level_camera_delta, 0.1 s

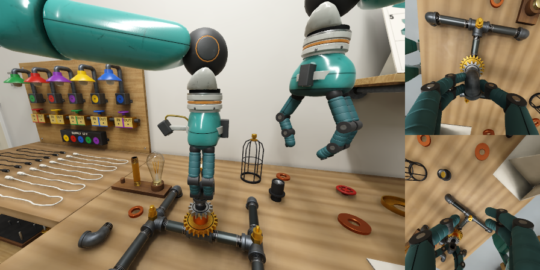R 194 87 269, 0 100 0, 48 0 -88, 45, tips 0 -32 145, 12 31 147, -12 31 147. L 4 173 264, 0 100 0, 15 0 99, 18, tips 0 18 144, 12 -18 146, -12 -18 146. Base. Head 14 15. Camera 313, 0 25 97, 100 0 0

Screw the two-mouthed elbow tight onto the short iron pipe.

R500500500500500500501t500499500i500500500m500500500 L500498499501517500485t500459470i500539478m500533483 B500500500
